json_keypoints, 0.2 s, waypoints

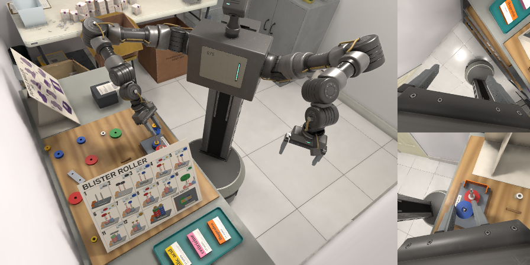R 458 -182 148, 4 57 -82, 100 -7 0, 36. L 478 415 315, 0 0 -100, 0 -100 0, 110. Base. Camera 1188 245 1090, -63 -19 -75, -37 93 8
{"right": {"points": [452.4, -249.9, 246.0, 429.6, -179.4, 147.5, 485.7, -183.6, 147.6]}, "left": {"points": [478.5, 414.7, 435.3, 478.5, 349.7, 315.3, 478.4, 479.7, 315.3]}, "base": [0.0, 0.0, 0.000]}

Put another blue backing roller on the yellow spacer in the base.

{"right": {"points": [452.5, -250.0, 228.2, 447.8, -180.8, 129.8, 468.0, -182.3, 129.9]}, "left": {"points": [478.5, 414.8, 435.2, 478.5, 349.8, 315.2, 478.5, 479.8, 315.2]}}
